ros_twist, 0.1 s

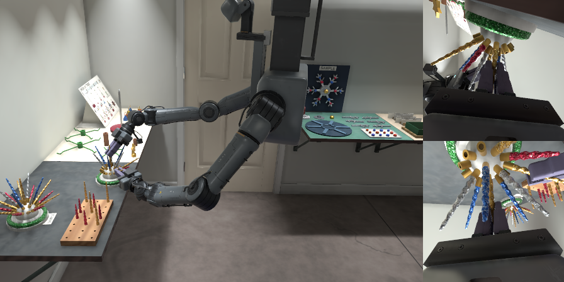R 754 71 905, 41 59 -69, -82 57 -1, 9. L 684 119 846, 85 -52 5, 53 85 -10, 10. Base. Camera -52 1368 1594, 22 -90 -39, -97 -25 3

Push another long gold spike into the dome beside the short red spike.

right_twist: {linear: {x: 0.000, y: 0.000, z: 0.000}, angular: {x: 0.00, y: 0.00, z: 0.00}}
right_gripper: {position: 0.000}
left_twist: {linear: {x: -0.017, y: -0.026, z: 0.001}, angular: {x: 0.06, y: -0.03, z: 0.41}}
left_gripper: {position: 0.000}
cmd_vel: {linear: {x: 0.000, y: 0.000}, angular: {z: 0.00}}
